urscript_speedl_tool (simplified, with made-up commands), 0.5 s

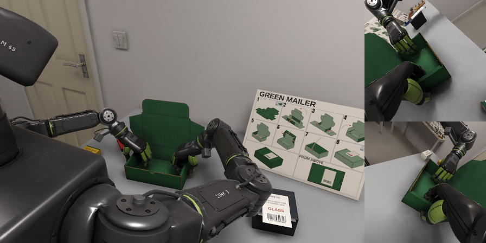R -1 635 729, -5 100 1, -96 -5 28, 21, tips 15 32 122, 21 67 124, 4 69 124, -13 68 121, -28 70 110. L -186 651 793, 2 100 -1, -96 2 28, 38, tips 15 -21 124, 21 -73 125, 4 -73 125, -12 -74 122, -28 -75 109. Base. Camera 1488, -1 50 87, 100 1 0

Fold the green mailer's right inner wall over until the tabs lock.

right: speedl(in_tool([-0.001, -0.007, 0.000, 0.08, -0.01, -0.01]), a=5)
right: rq_move(243)
right: set_thumb([0.002, 0.016, -0.006])
right: set_index([-0.002, -0.013, -0.003])
right: set_middle([0.000, -0.008, -0.001])
right: set_ring([0.000, -0.006, 0.000])
right: set_little([0.000, -0.008, 0.000])
left: speedl(in_tool([0.000, 0.000, 0.000, 0.00, 0.00, 0.00]), a=5)
left: rq_move(147)
left: set_thumb([0.000, 0.000, 0.000])
left: set_index([0.000, 0.000, 0.000])
left: set_middle([0.000, 0.000, 0.000])
left: set_ring([0.000, 0.000, 0.000])
left: set_little([0.000, 0.000, 0.000])
set_base([0.000, 0.000, 0.000])
